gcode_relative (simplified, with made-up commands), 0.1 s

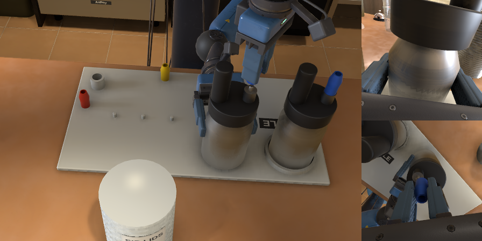R 663 120 260, 1 1 -100, 86 -51 1, 21. L 655 96 95, 98 19 -8, 19 -98 0, 91. Camera 1193 20 736, -65 -2 -76, -9 99 5

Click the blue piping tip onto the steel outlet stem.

T1 G91 G1 X-1.7 Y0.8 Z-2.8 A0.1 B-0.1 C0.8 S0.0
T2 G91 G1 X0.0 Y0.0 Z0.0 A0.0 B0.0 C0.0 S81.3
